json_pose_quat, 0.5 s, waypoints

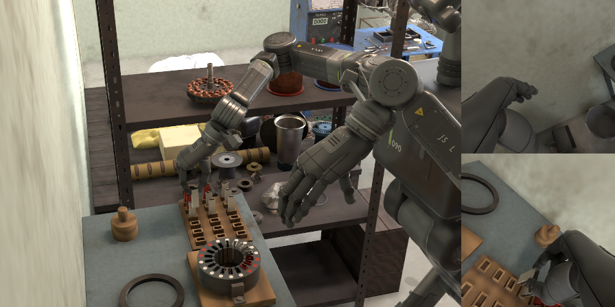R 471 -316 124, -1 2 -100, 100 -1 -1, 4, tips 15 33 124, 16 60 125, 7 44 65, -10 41 58, -22 41 53. L 423 239 432, 0 0 -100, -100 0 0, 96, tips 15 12 123, 21 -106 124, 4 -106 125, -13 -107 122, -28 -104 102. Camera 806 901 964, -29 -81 -50, -94 34 0
{"right": {"position": [0.471, -0.316, 0.124], "rotation": [0.008, -0.712, -0.702, -0.004], "gripper": 0.004, "thumb": [0.015, 0.033, 0.124], "index": [0.016, 0.060, 0.125], "middle": [0.007, 0.044, 0.065], "ring": [-0.010, 0.041, 0.058], "little": [-0.022, 0.041, 0.053]}, "left": {"position": [0.423, 0.239, 0.432], "rotation": [0.000, -0.707, 0.707, 0.001], "gripper": 0.096, "thumb": [0.015, 0.012, 0.123], "index": [0.021, -0.106, 0.124], "middle": [0.004, -0.106, 0.125], "ring": [-0.013, -0.107, 0.122], "little": [-0.028, -0.104, 0.102]}}

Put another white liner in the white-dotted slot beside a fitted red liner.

{"right": {"position": [0.468, -0.190, 0.148], "rotation": [0.095, -0.377, -0.921, 0.016], "gripper": 0.000, "thumb": [0.016, 0.041, 0.121], "index": [0.017, 0.052, 0.123], "middle": [0.007, 0.045, 0.063], "ring": [-0.010, 0.042, 0.057], "little": [-0.021, 0.042, 0.051]}, "left": {"position": [0.424, 0.239, 0.432], "rotation": [0.000, -0.707, 0.707, 0.000]}}
